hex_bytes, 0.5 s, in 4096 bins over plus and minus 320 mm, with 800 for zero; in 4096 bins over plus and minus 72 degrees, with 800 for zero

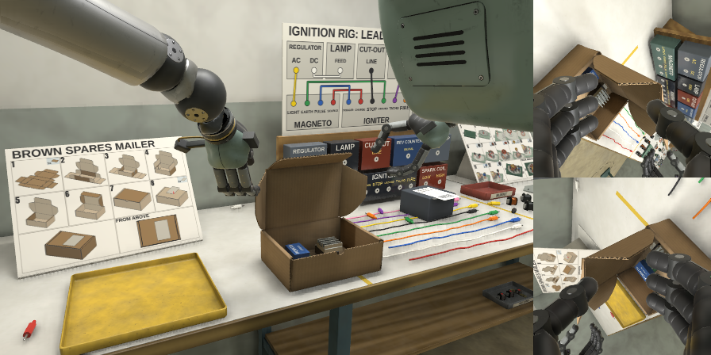R 279 176 851, -68 67 31, 56 74 -36, 46, tips 0 -33 145, 23 31 146, 0 31 146, -23 31 147. L -41 177 716, 24 67 70, 13 -74 67, 46, tips 0 33 145, 23 -31 146, 0 -30 147, -23 -31 147. Base. Camera 416, 0 25 97, 100 1 0

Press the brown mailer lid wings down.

95578094249573A666A3180080080080080080080080080080080080093E88E951B5C7299A3A3A800800800800800800800800800800800800800800800
